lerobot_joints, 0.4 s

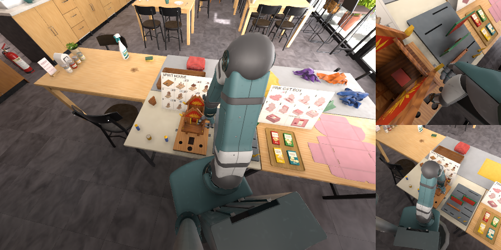R joints 15 22 135 24 95, 405 -59 164, 19 57 -80, -28 -75 -60, 33, tips 15 29 124, 22 76 98, 5 78 104. Torso joints 726. Base. Head -17 58. Camera 6 153 864, 51 -15 -85, -29 -96 0
{"j1.pos": 15.0, "j2.pos": 22.0, "j3.pos": 134.9, "j4.pos": 24.4, "j5.pos": 94.9, "grip.pos": 34, "thumb_x.pos": 15.3, "thumb_y.pos": 28.9, "thumb_z.pos": 124.3, "index_x.pos": 22.5, "index_y.pos": 75.6, "index_z.pos": 98.2, "middle_x.pos": 4.9, "middle_y.pos": 77.5, "middle_z.pos": 104.4, "t1.pos": 726.4, "forward.pos": 0.0, "left.pos": 0.0, "turn_left.pos": 0.0, "pan.pos": -17.0, "tilt.pos": 58.0}

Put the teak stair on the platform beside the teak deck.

{"j1.pos": 15.0, "j2.pos": 22.0, "j3.pos": 134.8, "j4.pos": 24.6, "j5.pos": 94.8, "grip.pos": 34, "thumb_x.pos": 15.1, "thumb_y.pos": 29.0, "thumb_z.pos": 124.3, "index_x.pos": 22.4, "index_y.pos": 75.7, "index_z.pos": 98.2, "middle_x.pos": 4.9, "middle_y.pos": 77.6, "middle_z.pos": 104.4, "t1.pos": 726.4, "forward.pos": 0.0, "left.pos": 0.0, "turn_left.pos": 0.4, "pan.pos": -17.0, "tilt.pos": 58.0}
